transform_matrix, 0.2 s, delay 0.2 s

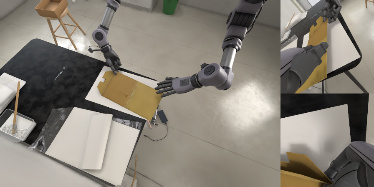R 345 -252 45, 66 73 -19, -28 0 -96, 0, tips 16 41 124, 21 51 125, 5 51 124, -12 43 56, -28 40 51. L 340 112 81, 1 0 -100, -27 96 0, 29, tips 55 -104 74, 30 -143 97, 5 -153 102, -20 -145 98, -44 -122 85. Base. Camera 722 59 726, -41 -16 -90, -39 92 1
right matrix: 0.701 -0.282 0.655 0.345 -0.682 0.004 0.731 -0.252 -0.209 -0.959 -0.189 0.045; gripper: 0.000; thumb: 0.016 0.041 0.124; index: 0.021 0.051 0.125; middle: 0.005 0.051 0.124; ring: -0.012 0.043 0.056; little: -0.028 0.040 0.051
left matrix: -0.964 -0.267 0.008 0.340 -0.267 0.964 0.002 0.112 -0.008 0.000 -1.000 0.081; gripper: 0.029; thumb: 0.055 -0.104 0.074; index: 0.030 -0.143 0.097; middle: 0.005 -0.153 0.102; ring: -0.020 -0.145 0.098; little: -0.044 -0.122 0.085
base: 0.000 0.000 0.000

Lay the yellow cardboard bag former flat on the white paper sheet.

right matrix: 0.703 -0.315 0.638 0.346 -0.688 -0.077 0.721 -0.251 -0.178 -0.946 -0.270 0.044; thumb: 0.017 0.052 0.119; index: 0.020 0.044 0.122; middle: 0.005 0.047 0.122; little: -0.027 0.040 0.051
left matrix: -0.964 -0.267 0.008 0.340 -0.267 0.964 0.002 0.108 -0.008 0.000 -1.000 0.072
